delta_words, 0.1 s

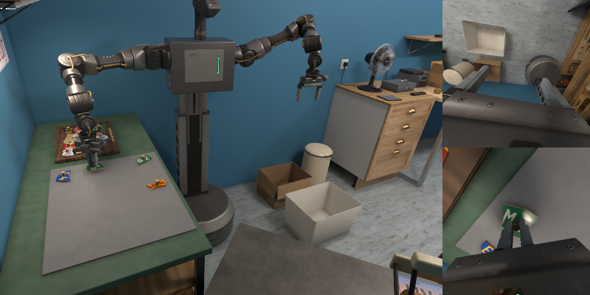R -550 684 1101, 0 100 0, 99 0 -10, 15. L 494 461 1500, 0 100 0, -94 0 -35, 110. Base. Camera 718, 2 46 89, 100 -4 0

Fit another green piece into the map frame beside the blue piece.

R left 1 up 23 away 2 ccw 1 close 5 L right 0 B500500500
